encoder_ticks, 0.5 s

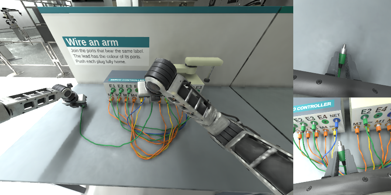R joints 55 7 -52 113 23 -112 53, 468 3 215, 61 10 -79, 17 -99 0, 15. L joints 69 57 -88 64 73 -46 28, 583 465 17, 44 10 -89, 23 -97 0, 16. Torso joints 457. Base. Head 3 40. Camera 125 4 490, 76 4 -64, 5 -100 0
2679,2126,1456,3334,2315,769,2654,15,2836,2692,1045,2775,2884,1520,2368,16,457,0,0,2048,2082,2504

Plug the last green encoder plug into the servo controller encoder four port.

2672,2158,1478,3353,2330,774,2637,0,2874,2752,1057,2889,2860,1456,2408,0,457,0,0,2048,2082,2504
